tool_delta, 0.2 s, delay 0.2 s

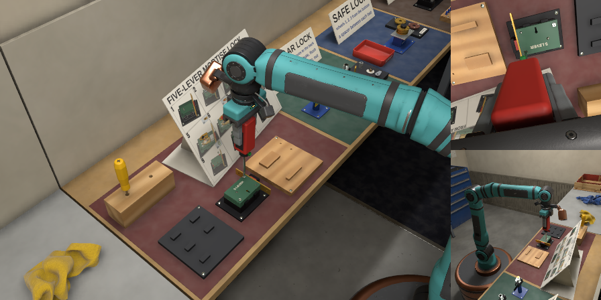R 28 798 859, -1 100 0, -66 0 -75, 42. Base. Camera 1014, -2 70 71, 100 3 0

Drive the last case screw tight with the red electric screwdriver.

R500500504500501500488 B500500500
